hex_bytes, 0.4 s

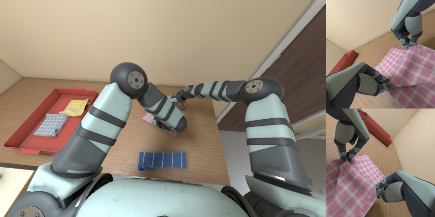R 40 589 411, -7 99 -10, -90 -2 43, 0, tips 12 41 102, 20 40 105, 3 38 103, -8 36 47. L -27 590 307, 8 99 10, 75 1 -67, 0, tips 12 -31 105, 21 -40 105, 4 -44 105, -8 -36 47. Base. Head 5 55. Camera 638, 0 82 57, 100 0 0

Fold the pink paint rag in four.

810809780800800800FFF80080080080080080080080080080080080081880377C800800800FFF800800800800800800800800800800800800800800800800800
